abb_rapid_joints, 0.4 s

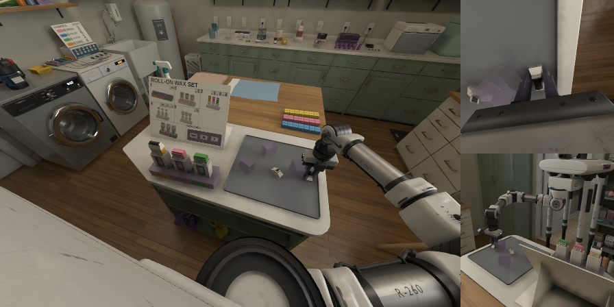R joints 69 93 -94 103 -88 86 26, 720 -150 21, -1 -1 -100, 15 -99 1, 23. Torso joints 633. Base. Camera 244 29 563, 63 24 -74, 36 -93 0
MoveAbsJ [68.6,92.8,-93.6,103.0,-88.2,86.4,25.9], vmax, fine, tool0;
g_MoveTo 23.2;
Set_torso [632.7];
Set_base [0.0,0.0,0.0];

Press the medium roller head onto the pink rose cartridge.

MoveAbsJ [68.8,95.8,-89.0,102.8,-84.3,90.2,25.7], vmax, fine, tool0;
g_MoveTo 11.7;
